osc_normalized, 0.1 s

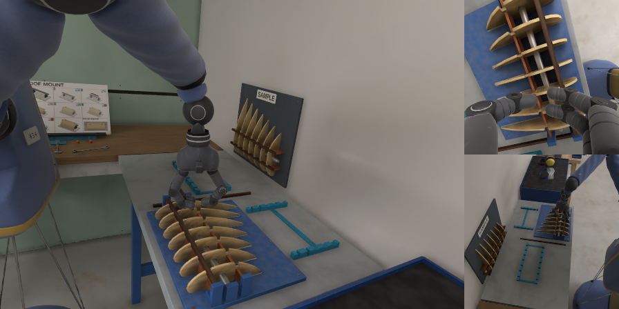R 596 -273 107, 7 -2 -100, -97 21 -7, 14, tips 0 -19 159, 15 18 161, -15 17 160. Base. Camera 438 -945 497, 32 89 -32, 95 -30 11

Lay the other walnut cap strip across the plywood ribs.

[0.059, 0.134, -0.001, -0.003, -0.002, -0.175, 0.81, 0.000, 0.000, 0.000, 0.000, 0.000, 0.000, 0.000, 0.000, 0.000, 0.000, 0.000, 0.000]
